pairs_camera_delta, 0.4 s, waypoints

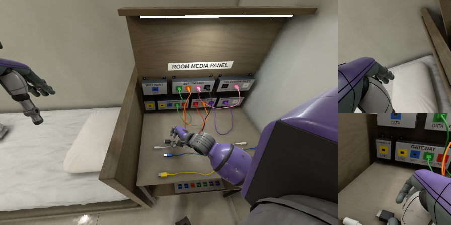R 9 146 608, -51 58 63, -8 -76 64, 18, tips 17 24 107, 17 70 108, 6 44 74, -10 40 66. L -321 -23 287, 0 70 72, 45 64 -62, 96, tips 15 12 123, 21 -106 124, 4 -106 125, -13 -107 122. Base. Head -27 46. Camera 1377, 0 -70 -72

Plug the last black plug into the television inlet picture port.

R: position x=+11 y=+21 z=+17 rotation rx=-1.4 ry=+0.8 rz=+2.5 grip=+1 thumb thumb_x=+0 thumb_y=+0 thumb_z=+0 index index_x=+0 index_y=-1 index_z=+0 middle middle_x=+0 middle_y=+0 middle_z=+0 ring ring_x=+0 ring_y=+0 ring_z=+0 | L: position x=+0 y=+0 z=+0 | base forward=+0 left=+0 turn_left=+0.0
